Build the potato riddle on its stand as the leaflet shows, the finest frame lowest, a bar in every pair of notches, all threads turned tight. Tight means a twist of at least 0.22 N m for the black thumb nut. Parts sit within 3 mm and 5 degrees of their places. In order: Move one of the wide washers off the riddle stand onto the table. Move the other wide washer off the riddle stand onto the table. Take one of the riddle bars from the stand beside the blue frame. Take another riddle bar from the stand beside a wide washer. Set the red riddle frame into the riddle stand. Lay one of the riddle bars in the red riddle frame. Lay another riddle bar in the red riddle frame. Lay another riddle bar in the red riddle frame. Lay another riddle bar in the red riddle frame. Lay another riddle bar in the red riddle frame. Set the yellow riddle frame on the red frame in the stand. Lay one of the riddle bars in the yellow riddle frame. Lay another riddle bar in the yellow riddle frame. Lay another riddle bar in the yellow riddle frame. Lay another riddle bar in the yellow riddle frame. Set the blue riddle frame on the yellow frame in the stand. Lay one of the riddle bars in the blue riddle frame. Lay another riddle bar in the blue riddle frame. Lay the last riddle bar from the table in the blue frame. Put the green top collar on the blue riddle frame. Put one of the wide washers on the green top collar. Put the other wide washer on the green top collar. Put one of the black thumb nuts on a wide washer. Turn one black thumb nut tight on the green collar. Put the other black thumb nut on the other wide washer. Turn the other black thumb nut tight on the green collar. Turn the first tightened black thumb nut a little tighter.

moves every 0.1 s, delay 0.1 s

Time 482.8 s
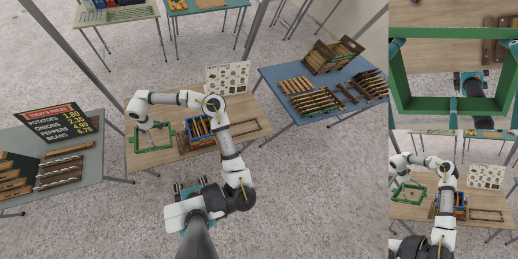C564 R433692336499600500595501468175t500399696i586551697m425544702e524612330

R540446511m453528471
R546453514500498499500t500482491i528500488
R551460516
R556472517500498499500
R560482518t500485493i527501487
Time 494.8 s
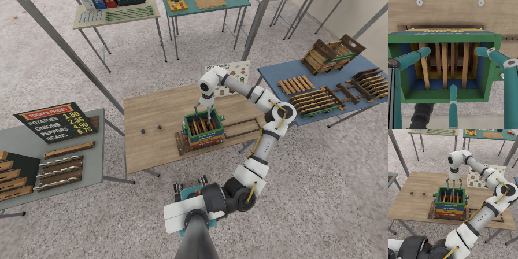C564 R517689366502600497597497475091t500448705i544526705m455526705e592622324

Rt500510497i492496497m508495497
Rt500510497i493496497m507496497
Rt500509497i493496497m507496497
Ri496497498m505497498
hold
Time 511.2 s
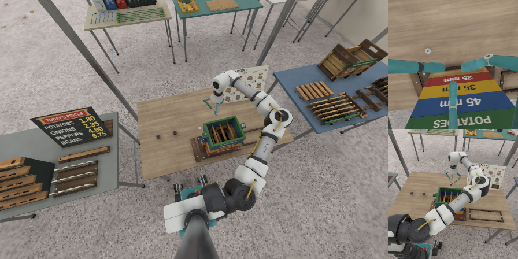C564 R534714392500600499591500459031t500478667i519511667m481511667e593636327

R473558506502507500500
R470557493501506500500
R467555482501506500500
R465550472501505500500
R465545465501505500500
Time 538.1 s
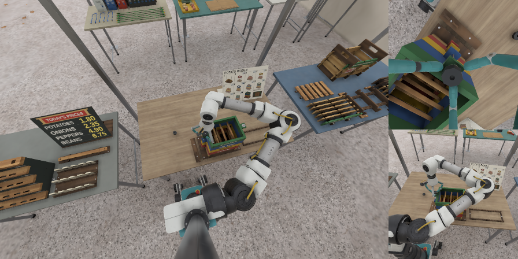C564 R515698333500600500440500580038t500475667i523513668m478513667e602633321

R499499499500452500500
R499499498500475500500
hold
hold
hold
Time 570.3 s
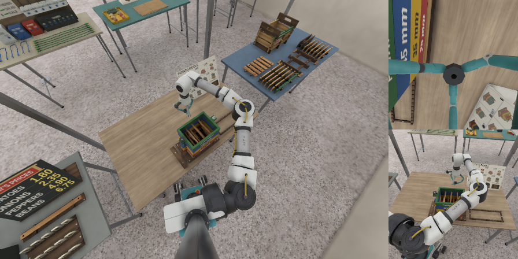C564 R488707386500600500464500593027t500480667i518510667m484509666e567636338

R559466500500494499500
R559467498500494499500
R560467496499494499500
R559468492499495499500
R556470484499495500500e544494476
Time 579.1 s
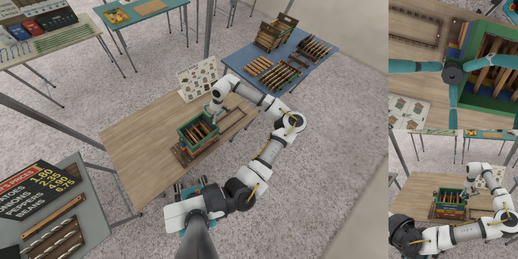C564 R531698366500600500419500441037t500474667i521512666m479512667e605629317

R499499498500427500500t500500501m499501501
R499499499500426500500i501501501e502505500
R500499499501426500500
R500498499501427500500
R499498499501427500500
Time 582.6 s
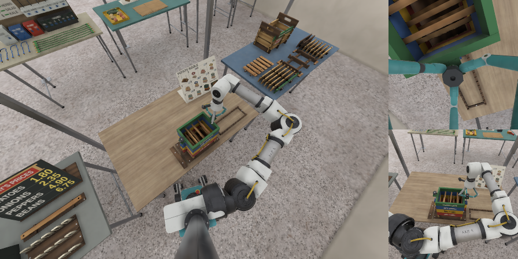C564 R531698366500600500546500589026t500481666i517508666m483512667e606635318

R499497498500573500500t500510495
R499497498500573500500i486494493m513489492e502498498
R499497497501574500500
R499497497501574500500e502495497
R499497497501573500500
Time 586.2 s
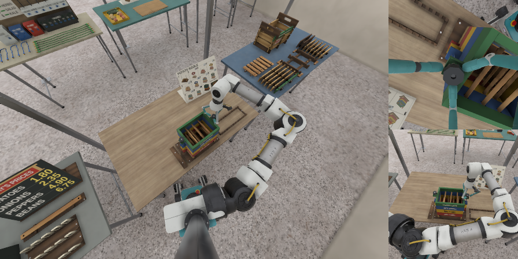C564 R531698366500600500435500424037t500475666i521512666m478512667e605630317

R500498499501426500500
R499498498501426500500t500499501i501500501
R499499498500427500500
R499499498500427500500e502506500
R500499499500427500500
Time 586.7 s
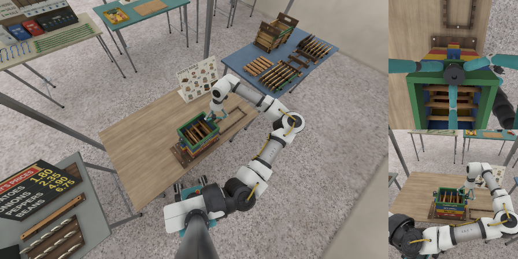C564 R531698366500600500540500408038t500474667i522513667m478512667e605632318

R499498499500427500500
R499499498500427500500e501503500
R499498499500427500500
R499499498500426500500
R499499499500426500500
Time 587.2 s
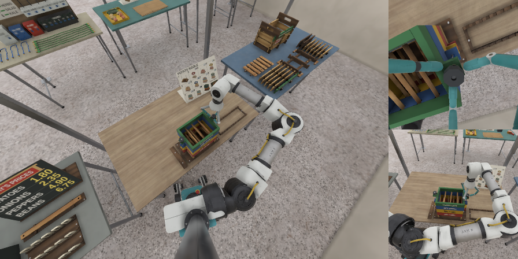C564 R531698366500600500600500496038t500474667i522512667m478512667e605634318

R500499499500427500500e503505499
R500498499500427500500
R499498498500427500500
R499499498500426500500
R499499499500427500500e501505500
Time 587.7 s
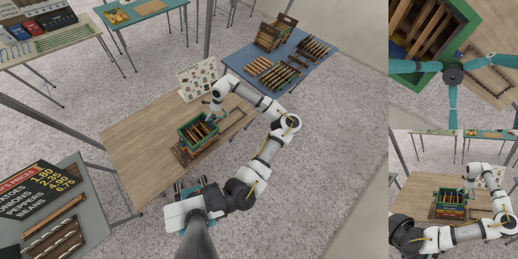C564 R531699367500600500547500588038t500474667i522512667m478512667e605636319

R499499499500427500500
R499498498500427500500e502503499
R499499499500431500500
R500499499500451500500
hold
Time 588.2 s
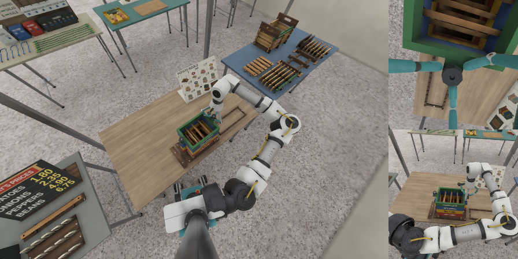C564 R531699366500600500444500583038t500474667i522512667m478512667e606637319

hold
hold
hold
R499498498500498500500t500503500i498499500m502499500
Rt500505500i496498500m504498500
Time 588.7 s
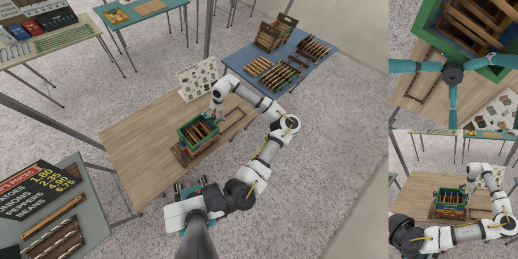C564 R531699366500600500434500575037t500475667i522512667m478512667e606637319

R499498499500502500500i496498500
R499499499500511500500t500499500i496498500m504498500
R498499499500532500500t500499500i496498500m504498500e500497499
R498499499500553500500i500501500m500500501
R499499499500568499500t500506498i495498498m504497498
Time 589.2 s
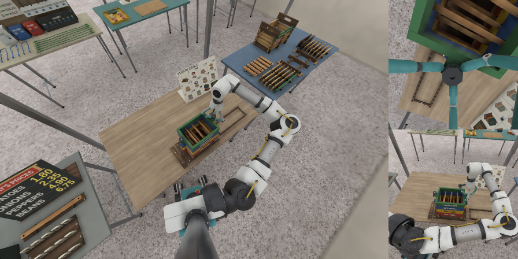C564 R531698366500600500460500592030t500476668i518509668m482511668e606637319

R500499498500572500500t500511495i490495494m510494494e501497498
R500499498500573500500t500513493i486492492m514491491
R499498498501573500500
R499498498500574500500m512490493
R499498498500574500500e500497499
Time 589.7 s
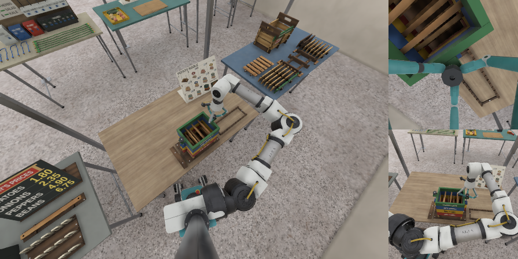C564 R531698366500600500564500577026t500480666i515510666m484512666e606635318

R498498498500574500500
R498497498501573500500
R498497498501573500500e501496498
R498497498501573500500
R497497498500574500500
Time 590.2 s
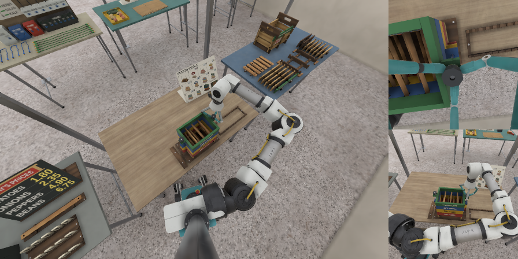C564 R531699366500600500597500476026t500480666i515510666m484512666e605634318

R497498499500574500500e500497499
R497497499500574500500
R497497499500573499500
R497497499500573499500t500510495m511489493e500496499
R497497500500573499500
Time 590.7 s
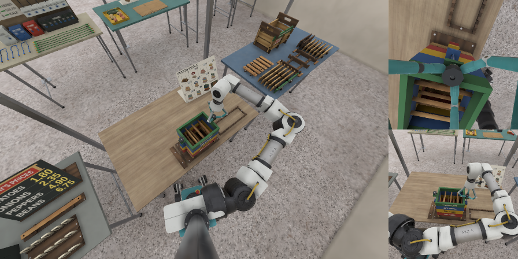C564 R531699366500600500520500402026t500480666i516510666m485512666e605632317

R497497500500574500500
R498497500500574500500e500494498
R498497500500574500500
R498497501500573499500
R498497501500573499500
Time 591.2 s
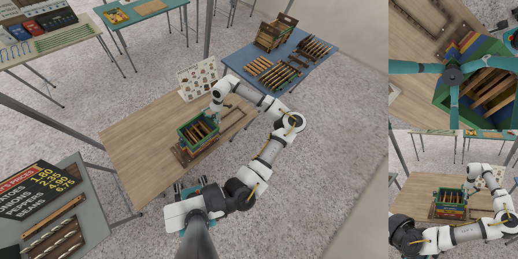C564 R531699366500600500420500439026t500480666i516509666m485511666e605630317

R499497501500573500500e500495498
R499497500500574500500
R499497500500570500500i487493493m510489494
R499497500500549500500
hold
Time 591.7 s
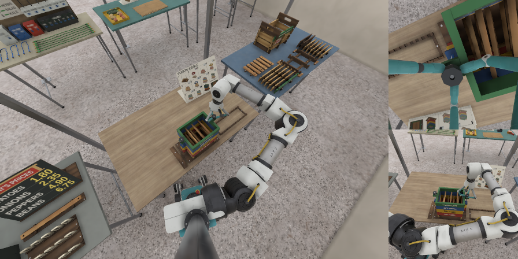C564 R531699366500600500407500538026t500479666i516509666m484511667e605627316

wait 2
R500497500500500500500
Rt500508496i490495495m508492495
R500497499500502500500t500503499i496498499m503497499
Rt500499500i500500501m499500500
R500498499500497500500t500499500i501501500m499500500
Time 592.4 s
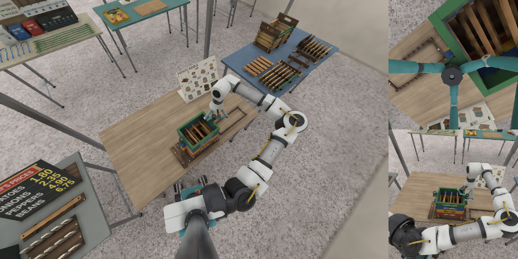C564 R531698366500600500411500545027t500478667i516509667m484511667e606627316

R500498499500488499500t500498499i501501499m499500499
R500498499500467499500t500498499i501501498m498501499
R499498499500447500500t500497500i502501499m497501500e501502500
R499499499500433500500t500499500i502500499
R500499499500428500500
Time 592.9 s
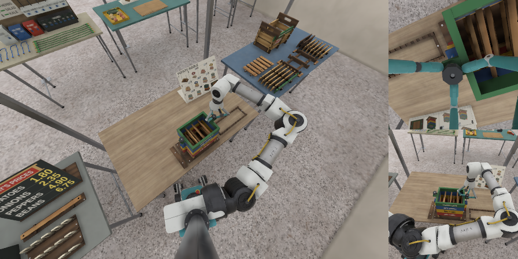C564 R532698366500600500400500503034t500475666i519512666m481513667e605628317

R499499499500427500500t500501500i502501500m498501500
R499499499500427500500t500500501i502501501e502505500
R499499498500427500500
R499498498500427500500m499500500
R499498498500427500500
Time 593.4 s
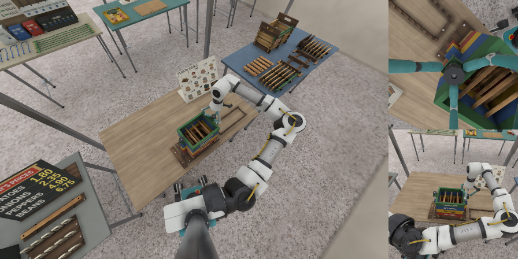C564 R531698366500600500453500412038t500475667i522513667m478514667e605630317

R499499499500427500500m499499500e502505500
R499499499500427500500t500499500
R499499499501427500500
R499499498500426500500
R500499498500426500500e503505499
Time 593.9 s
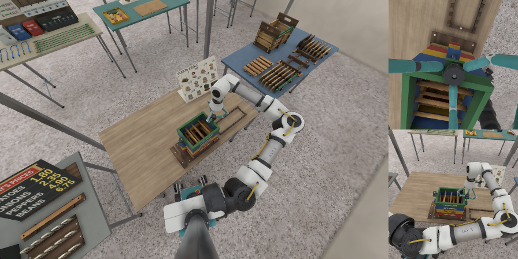C564 R531698366500600500558500419038t500474667i522513667m478513667e606633318

R500499499500427500500
R499498499500427500500
R499498499500427500500
R499499499500427500500e503505499
R499498499500427500500
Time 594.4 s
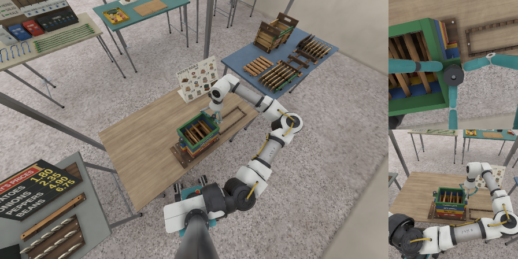C564 R531699366500600500598500517038t500474667i522513667m478513667e606635318

R499498498500427500500
R499499498500427500500e502503499
R499499499500427500500
R500499499500427500500
R499498498500426500500
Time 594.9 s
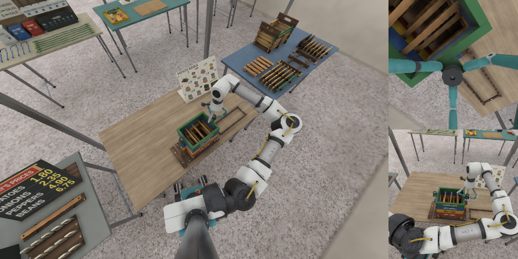C564 R531698366500600500528500596038t500474667i522513667m478513667e606636319

R500499499500426500500e501505500
R499499499500431500500
R499499498500452499500
R499499498500475499500
hold
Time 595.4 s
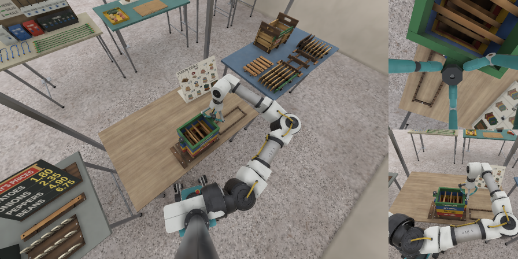C564 R531699366500600500437500578038t500474667i522513667m478513667e606637319

R499498499500499500500
hold
Rt500502500i498499500m502499500
R499499498500499500500t500505500i496498500m504498500
R499499498500498500500m504498500
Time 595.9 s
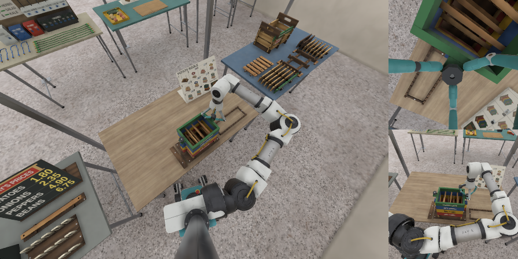C564 R531699366500600500435500576036t500475667i521512667m479512667e606637319

R499499499500502500500t500499500i496498500m504498500
R499498499500511500500t500498500i496498500m504498500
R499499499500532500500t500501500i500499500m501500500
R500499499500553500500t500507497i495497497m505497497e503498497
R500499499500567500500t500511495i489495494m510494494
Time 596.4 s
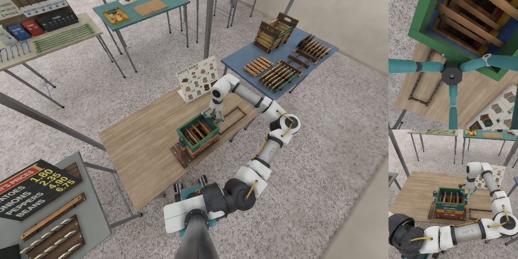C564 R531699366500600500452500588030t500477667i518509667m482511668e606637319

R500498499500572500500t500511494i488495493m512492493
R499498499501574500500i487494493m512491493e503497497
R499498498501574500500t500511494i487494493m513491492
R499497498501574500500t500510495
R499498498500573500500e502498498
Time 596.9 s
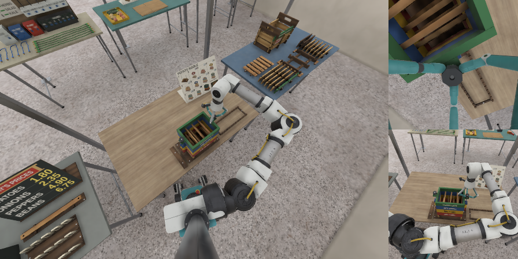C564 R531699366500600500556500583026t500480666i517508666m484511667e606635318

R499497498500573500500
R499497498500573500500
R498497498500573500500e501495498
R498497498500574500500
R498497498501574500500
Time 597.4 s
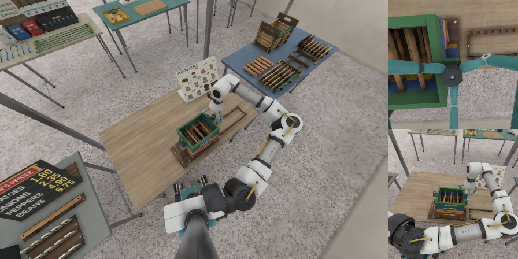C564 R531699366500600500599500486026t500480666i517508666m484512667e605633318

R498497498501574500500i486495493
R497497499501573500500e501496498
R497497499500573500500
R497497499500573500500
R497497499500573500500e499495499
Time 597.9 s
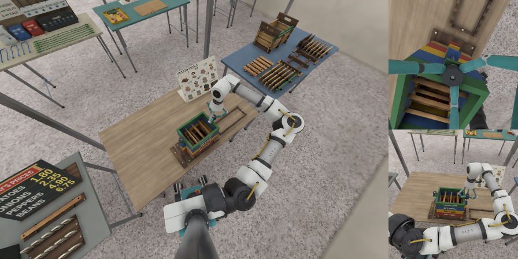C564 R531699366500600500530500405026t500480666i517509666m484512667e605632317

R497497499500573499500
R497497500500573499500
R497497500500574500500
R497497500500574500500e500494498
R498497500500574500500
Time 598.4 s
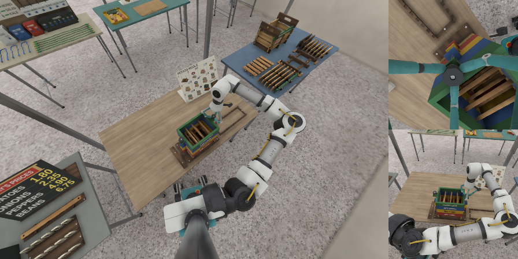C564 R531699366500600500427500431026t500480666i517508666m484512667e605630317

R498497500500573499500
R498497500500573499500t500509496i485496493m512490492
R498497501500569500500
R498497501500549500500e501496498
R499497500
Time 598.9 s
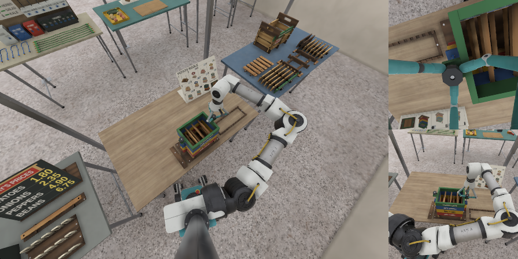C564 R531699366500600500405500532026t500480666i517509666m484511667e605628317

hold
hold
hold
R499498501500501500500t500507497i489497495m510493495
R499498501500502500500t500502499i496499499m504497499
R499498501500497500500t500499500i500500501m499500500
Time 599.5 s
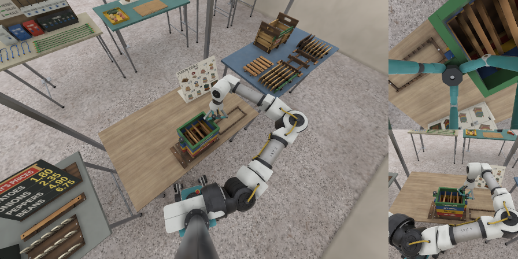C564 R531699366500600500411500545027t500479666i517509666m484511667e605627317

R499499500500488500500t500499500i501501500m499501500
R499499500500467500500t500499499i501501499m498501499
R500499500500447500500t500499499i501502499
R500499500500432499500t500498499i502502499m498502500e501505501
R499499499500427499500i502501500
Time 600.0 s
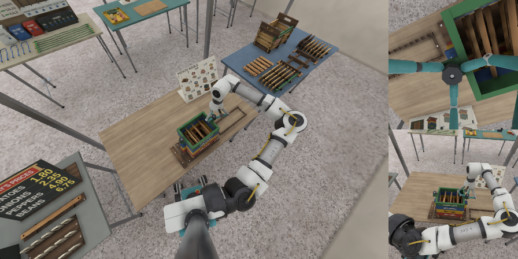C564 R531699366500600500400500504032t500476666i519510667m481512667e605629317

R499499498500427500500t500499500
R499499498500427500500t500501500m499500500
R500499499500427500500m499500500e502506500
R499498499501426500500t500500501i501501500m498500500
R499499499500426500500t500499501
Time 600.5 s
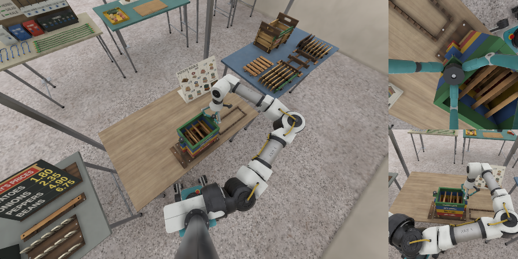C564 R531699366500600500452500412036t500476666i521512667m479513667e605631317

R499499499500427500500i501501500e502505500
R499499499500427500500
R499498498500427500500
R499498498500426500500t500499501e502505500
R500499498500427500500i500500501
